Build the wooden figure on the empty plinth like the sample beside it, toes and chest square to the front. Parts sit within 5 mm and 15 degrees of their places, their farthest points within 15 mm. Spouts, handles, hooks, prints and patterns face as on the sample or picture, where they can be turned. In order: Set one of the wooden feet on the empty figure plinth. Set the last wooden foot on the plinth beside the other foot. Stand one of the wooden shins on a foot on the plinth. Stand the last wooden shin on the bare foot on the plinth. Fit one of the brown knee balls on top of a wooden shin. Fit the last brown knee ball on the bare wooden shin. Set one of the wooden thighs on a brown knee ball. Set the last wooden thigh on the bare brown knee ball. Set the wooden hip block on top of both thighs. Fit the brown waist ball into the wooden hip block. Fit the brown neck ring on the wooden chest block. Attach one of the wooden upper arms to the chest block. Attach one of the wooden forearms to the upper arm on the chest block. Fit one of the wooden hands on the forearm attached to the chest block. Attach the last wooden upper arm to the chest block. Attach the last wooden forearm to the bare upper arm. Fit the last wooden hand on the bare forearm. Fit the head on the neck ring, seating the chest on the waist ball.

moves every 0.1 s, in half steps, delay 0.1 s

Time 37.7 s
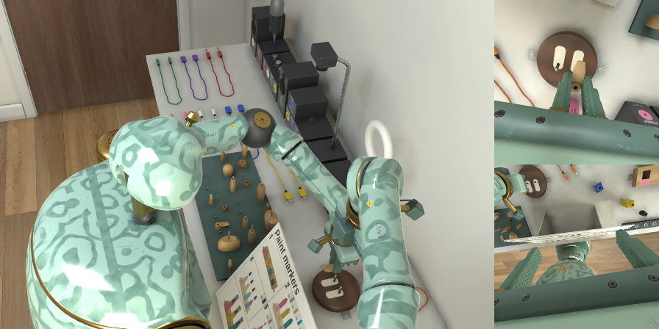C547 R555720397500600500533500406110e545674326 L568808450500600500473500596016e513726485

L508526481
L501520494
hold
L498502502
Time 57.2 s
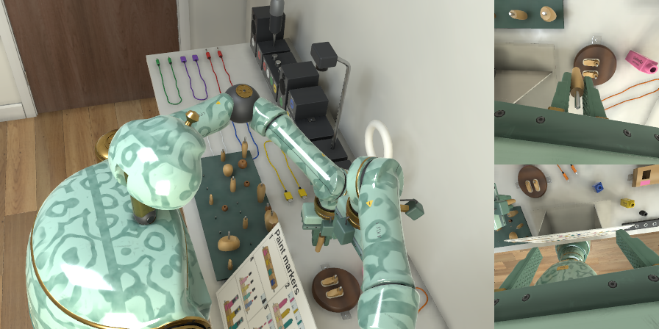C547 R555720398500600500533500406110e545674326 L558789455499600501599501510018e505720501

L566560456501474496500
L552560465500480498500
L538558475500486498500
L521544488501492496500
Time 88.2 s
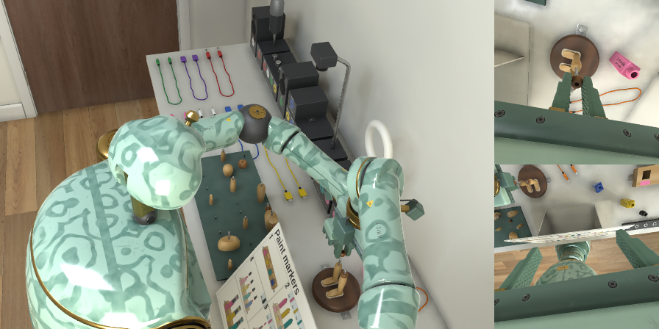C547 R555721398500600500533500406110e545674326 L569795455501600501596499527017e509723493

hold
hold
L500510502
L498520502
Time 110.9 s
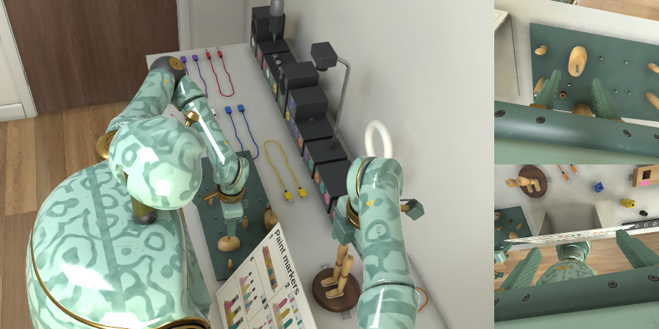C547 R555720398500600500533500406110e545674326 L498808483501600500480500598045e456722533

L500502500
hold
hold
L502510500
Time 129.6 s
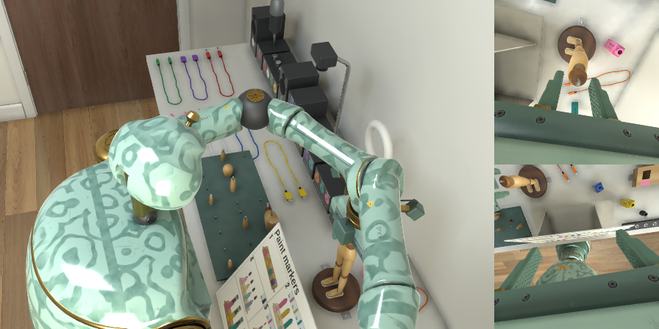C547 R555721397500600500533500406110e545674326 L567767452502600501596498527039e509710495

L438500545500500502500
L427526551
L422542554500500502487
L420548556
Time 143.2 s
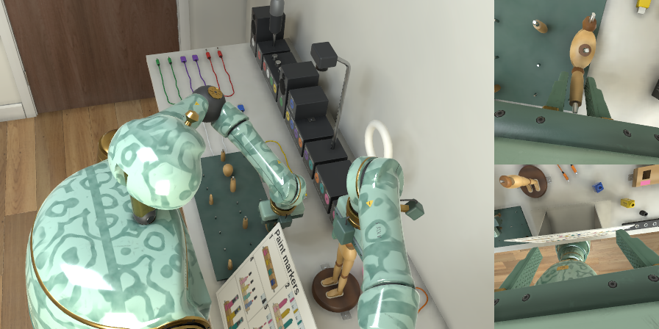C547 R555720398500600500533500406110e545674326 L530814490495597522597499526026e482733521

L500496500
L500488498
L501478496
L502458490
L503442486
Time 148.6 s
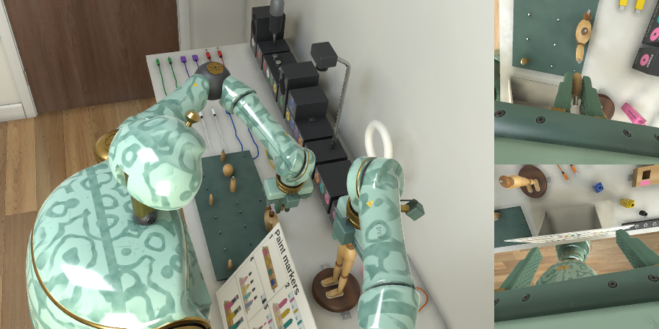C547 R555721397500600500533500406110e545674327 L532782479495598521597499526014e487713519

L503538494
L499558504
L498562508
L496548511
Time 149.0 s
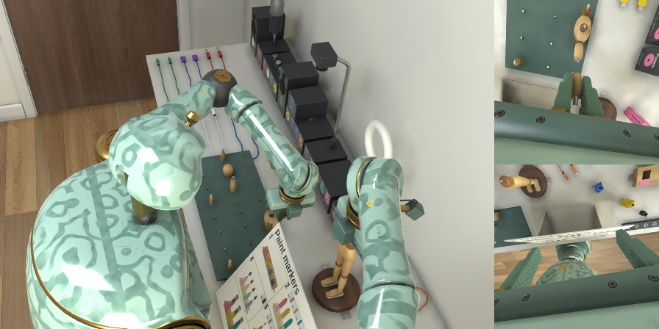C547 R555721398500600500533500406110e545674326 L533793479494597522597500526014e489720518

L496530509
L497514506
hold
hold
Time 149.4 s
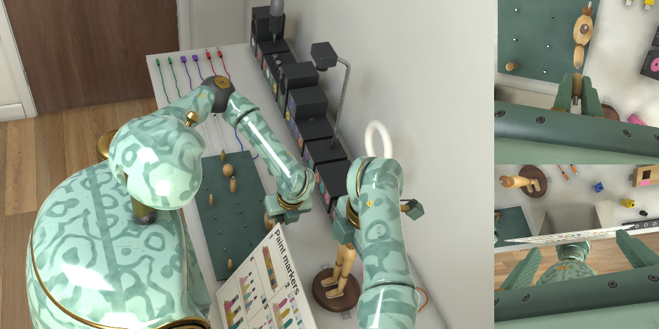C547 R555721398500600500533500406110e545674326 L532797481495597522597499526014e488723519

hold
L497506506
L496514509500500498500
L496516511
L496516509
L496518507
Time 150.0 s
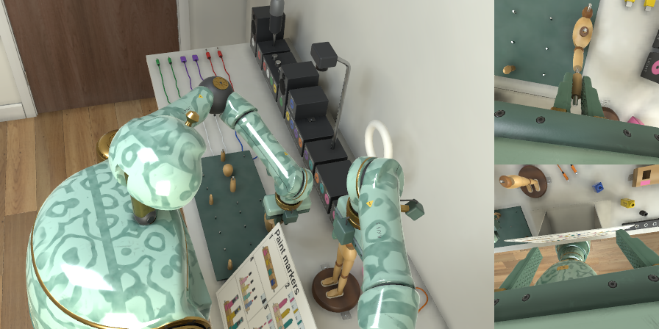C547 R555721398500600500533500406110e545674326 L532800483496597522597498526014e486725520

L496518507
L496518509
L496518511
hold
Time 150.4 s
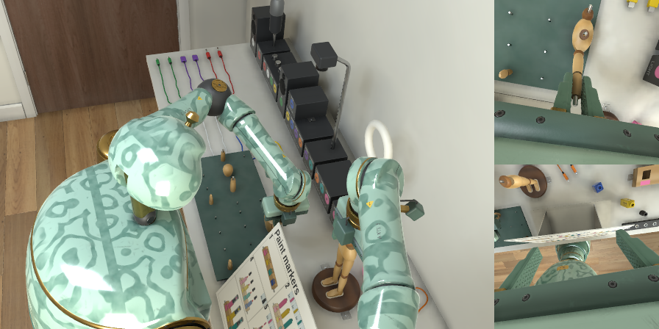C547 R555720397500600500533500406110e545674326 L531803484496597522597498525014e485727520

L496512507500500500500
hold
hold
L497504504
L500500502500500500510
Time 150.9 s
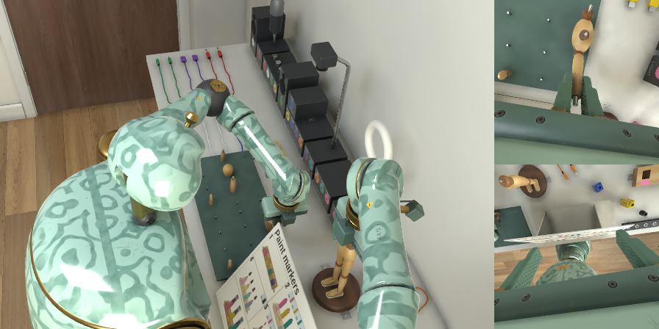C547 R555721397500600500533500406110e545674326 L531803484496597522597498525014e485727520

L500498500
hold
hold
L498496500
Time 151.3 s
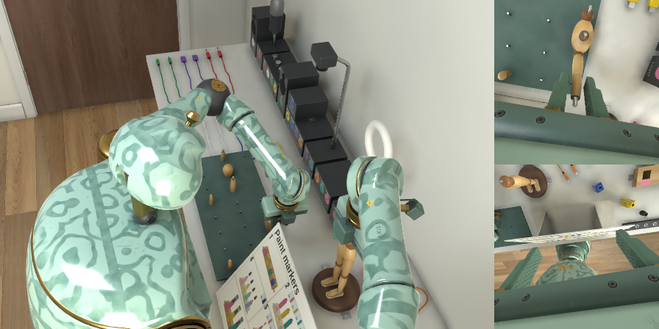C547 R555721398500600500533500406110e545674327 L531803484496597522597498525024e485727520

L500488498
L501476494
L502454490
L500438488
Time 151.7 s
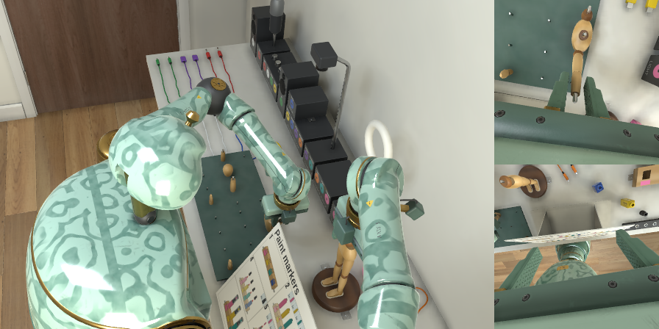C547 R555721398500600500533500406110e545674326 L531799483496597522597498525024e485723520

L498444491
L490460500498500502500
L474484517492500500500
L459504535488500498500
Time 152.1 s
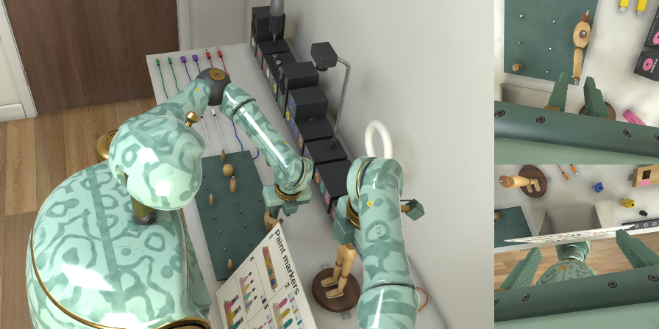C547 R555721397500600500533500406110e545674326 L530789483496598521597498525024e482718523

L441522552484500497500
L431532560481500494500
L426536563481500494500
L426536563480500496500
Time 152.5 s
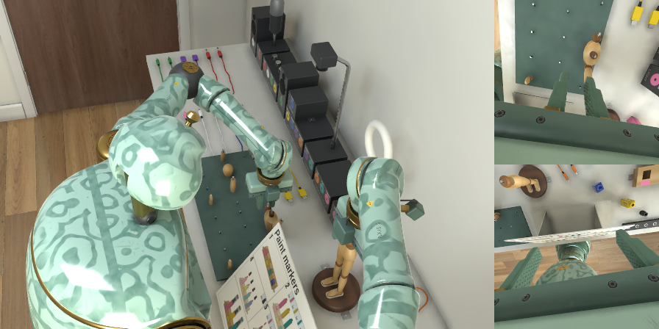C547 R555721398500600500533500406110e545674326 L517794494500600508597498525024e458723532

L426536565480500496500
L426536565480500496500
L426536565479500494500
L428534565479500494500
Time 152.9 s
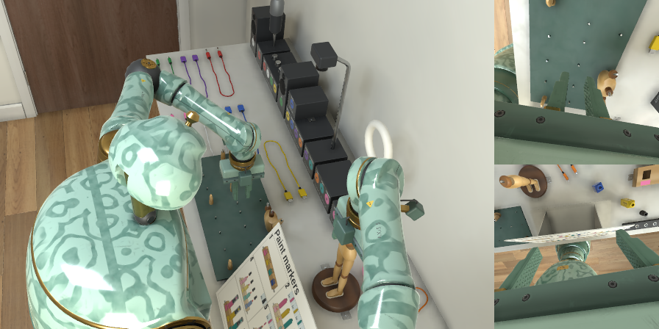C547 R555721398500600500533500406110e545674326 L501802508503600493597499525024e433723534

L428534563480502496500
L434534558482502497500
L446536546487500495500
L461536531491500496500
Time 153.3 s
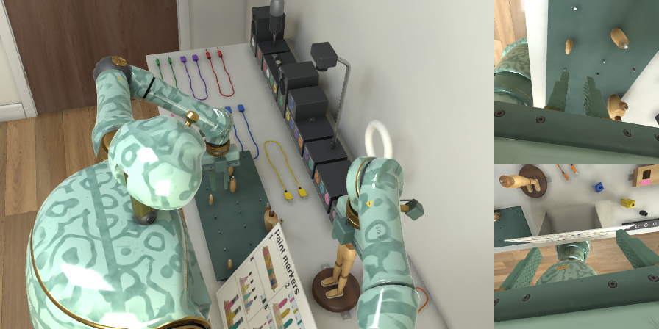C547 R555721398500600500533500406110e545674326 L487810522506598479597499525024e420720531

L479534512494502499500
L494526499
L501514496
L500504498
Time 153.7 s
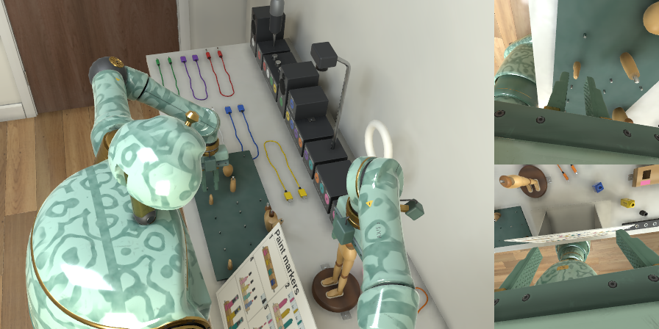C547 R555721398500600500533500406110e545674326 L483816524507597475597499524024e421721532

hold
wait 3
L500500498
hold
hold
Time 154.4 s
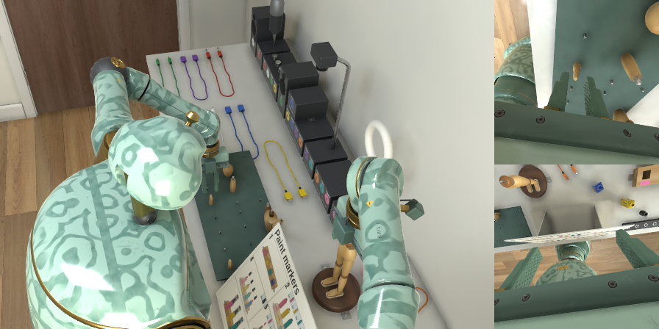C547 R555721398500600500533500406110e545674326 L483817524507597476597499524024e421721532

hold
L501510496500496500500
L499524494
L500536490500496500500
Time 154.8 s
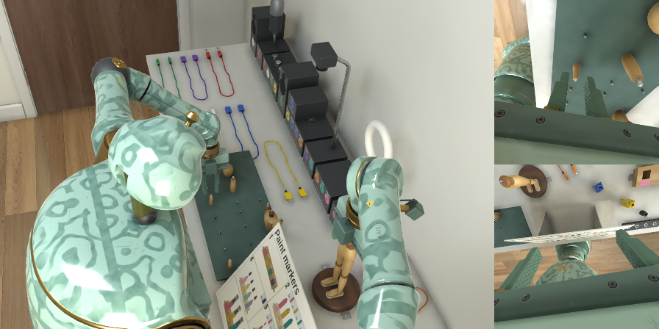C547 R555721398500600500533500406110e545674326 L483819523507597476596499526024e422722532

L502542488
L502536490
L501526494
L501514496
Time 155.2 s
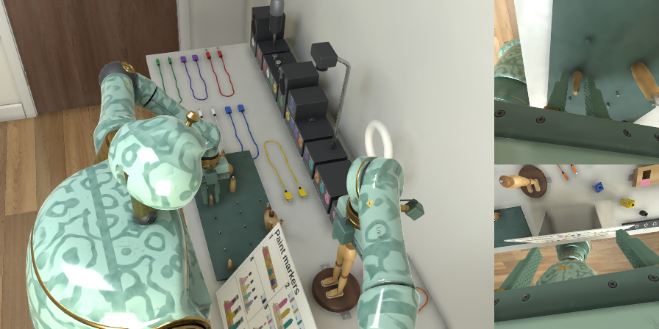C547 R555721398500600500533500406110e545674326 L484827521508597476596499527024e426725532

hold
hold
L498498500500500500476
hold
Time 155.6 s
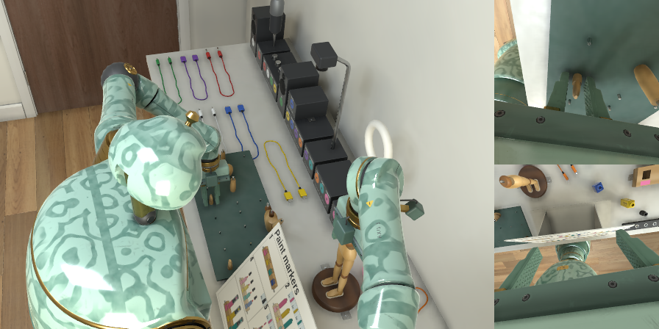C547 R555721398500600500533500406110e545674326 L484828521508597476596499527016e426726533

L500498500
hold
L500498500
L500488500
L500476498
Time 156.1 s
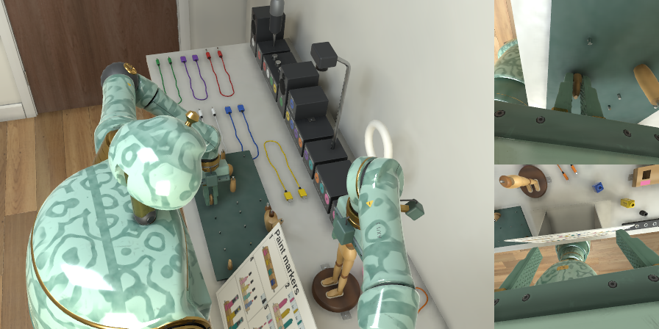C547 R555721398500600500533500406110e545674326 L484827521508597476596499527012e426725532

L508460491502500500500
L518448481506500501500
L538444465509502504500
L552446451513502505500
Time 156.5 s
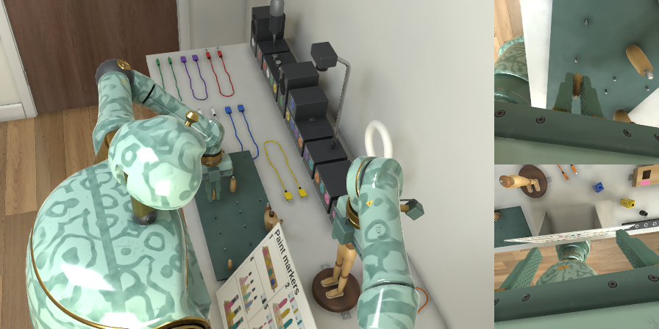C547 R555720398500600500533500406110e545674326 L488817517507598480596499527012e425723532

L560446444517500505500e549500510
L560446443517500505500
L563446441518500503500
L561448441517500505500
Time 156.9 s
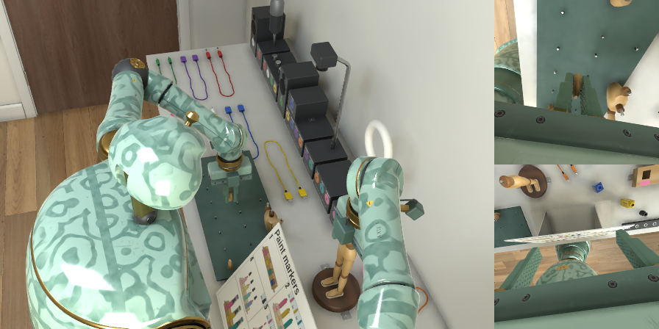C547 R555721398500600500533500406110e545674326 L501805504503600492596499527012e437724534

L562448443517500505500
L562448443515500505500
L563446441516500503500
L561446441518500503500
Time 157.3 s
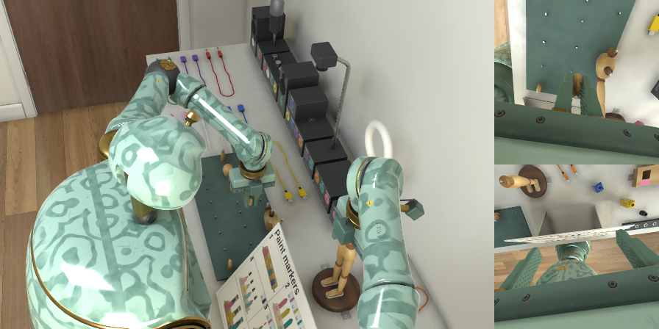C547 R555721398500600500533500406110e545674326 L515794492500600505596499526012e459722532

L560446443517500505500
L560448443517500505500
L557452448516500503500
L550460453514500503500
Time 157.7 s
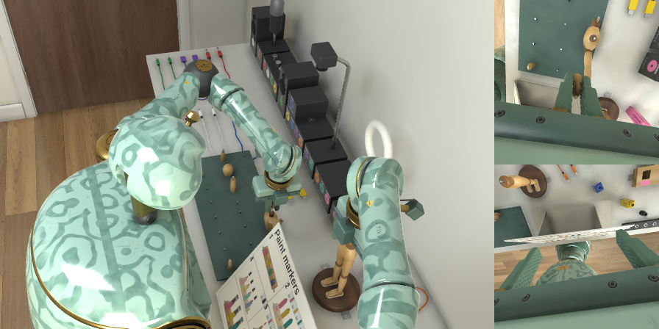C547 R555721398500600500533500406110e545674327 L528783480497598518597499526012e483714522

L538480465510502502500
L523502478506502501500
L509526494502500500500
L501542506
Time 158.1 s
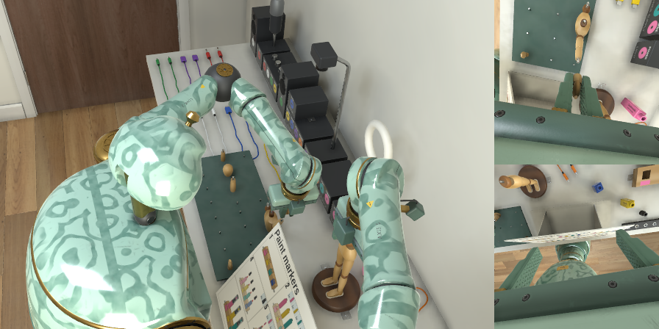C547 R555721398500600500533500406110e545674326 L534782474495597523597499526012e492713516

L496540511
L496526511
L497512506
hold
